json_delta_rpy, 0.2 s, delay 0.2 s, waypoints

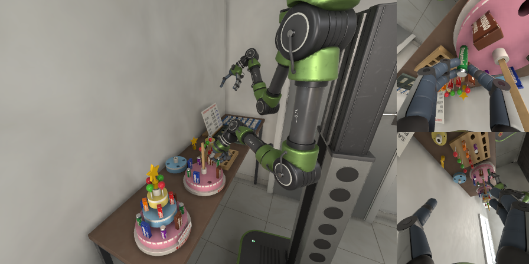R 409 -439 1262, 31 53 -79, -87 50 0, 100, tips 0 -59 146, 12 58 147, -12 58 147. L 381 -56 944, 21 -32 -92, 80 61 -3, 11, tips 0 15 145, 12 -13 147, -12 -13 146. Base. Camera 172 773 1514, 32 -85 -42, -94 -34 -5

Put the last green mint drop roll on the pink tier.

{"right": {"position": {"x": 0.3, "y": -0.1, "z": 0.1}, "rotation": {"roll": -0.2, "pitch": -0.2, "yaw": -0.1}, "thumb": {"thumb_x": 0.0, "thumb_y": -0.6, "thumb_z": 0.0}, "index": {"index_x": 0.0, "index_y": -0.3, "index_z": 0.2}, "middle": {"middle_x": 0.0, "middle_y": -0.3, "middle_z": 0.2}}, "left": {"position": {"x": -0.1, "y": 0.7, "z": -25.7}, "rotation": {"roll": -0.1, "pitch": -0.5, "yaw": 0.0}, "grip": 0.00, "thumb": {"thumb_x": 0.0, "thumb_y": -7.4, "thumb_z": -2.5}, "index": {"index_x": 0.0, "index_y": 8.1, "index_z": -3.0}, "middle": {"middle_x": 0.0, "middle_y": 5.8, "middle_z": -1.9}}, "base": {"forward": -0.4, "left": 0.2, "turn_left": 0.0}}
